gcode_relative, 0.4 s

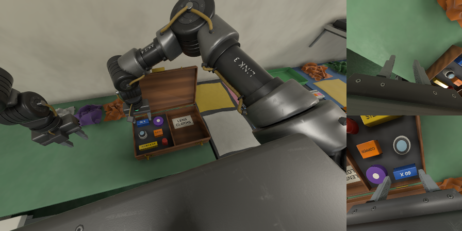R 474 40 106, 0 0 -100, 6 100 0, 70. L 402 293 172, 0 0 -100, 31 -95 -1, 45. Base. Camera 119 -21 610, 54 -17 -83, -29 -96 0

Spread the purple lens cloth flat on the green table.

T1 G91 G1 X-11.1 Y-22.2 Z12.5 A0.1 B-0.2 C-13.6 S70.2
